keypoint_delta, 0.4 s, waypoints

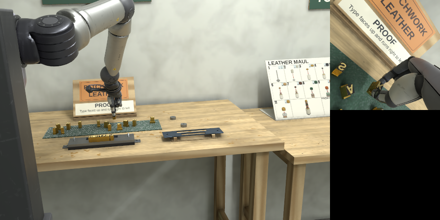R -221 380 1294, 0 100 0, 1 0 100, 5, tips 13 26 104, 13 50 105, 5 37 53, -9 36 47. Base. Camera 435, -1 28 96, 100 3 0

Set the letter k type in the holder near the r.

R491486473508501506490501492t501512497i502488496m500500500r500500500
